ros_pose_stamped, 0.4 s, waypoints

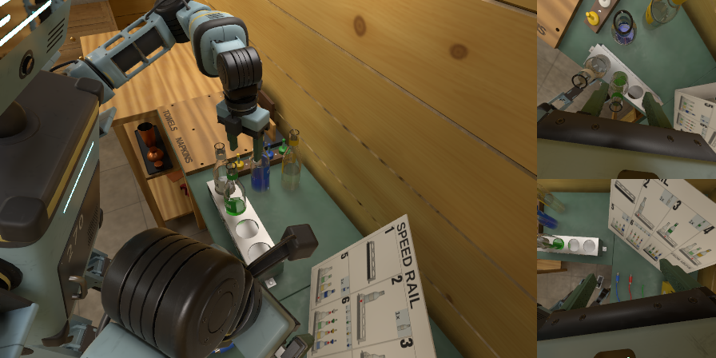R 451 -262 1188, 34 25 -91, 60 -80 0, 110. L 444 146 1092, 1 0 -100, 76 -65 1, 61. Base. Camera 429 -407 1578, 9 68 -73, 99 -12 1
right_pose: {position: {x: 0.4506, y: -0.2617, z: 1.1876}, orientation: {x: -0.927, y: -0.306, z: -0.206, w: 0.067}}
right_gripper: {position: 0.1100}
left_pose: {position: {x: 0.4436, y: 0.1461, z: 1.0918}, orientation: {x: 0.908, y: 0.418, z: 0.004, w: 0.002}}
left_gripper: {position: 0.0607}
base: {forward: 0.0000, left: 0.0000, turn_left: 0.000}

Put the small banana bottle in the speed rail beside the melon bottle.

right_pose: {position: {x: 0.4508, y: -0.2612, z: 1.1879}, orientation: {x: -0.927, y: -0.306, z: -0.206, w: 0.067}}
left_pose: {position: {x: 0.5221, y: 0.1972, z: 1.0927}, orientation: {x: 0.994, y: 0.105, z: 0.005, w: 0.002}}
base: {forward: 0.0002, left: -0.0006, turn_left: 0.000}
